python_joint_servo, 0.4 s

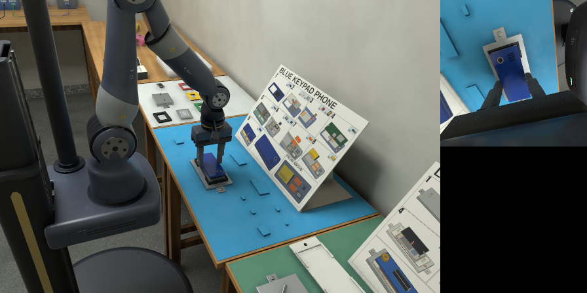R joints 0 17 121 0 42 90, 339 0 845, 0 0 -100, -100 0 0, 52. Torso joints 426. Base. Camera -4 -788 1460, 36 76 -55, 92 -39 7
arm.servo_j([0.004, 0.294, 2.116, 0.004, 0.734, 1.562])
arm.gripper.move(0.052)
torso.move(0.426)
base.move(0.000, 0.000, 0.000)

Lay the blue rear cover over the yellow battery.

arm.servo_j([0.002, 0.299, 2.116, 0.003, 0.729, 1.564])
arm.gripper.move(0.051)
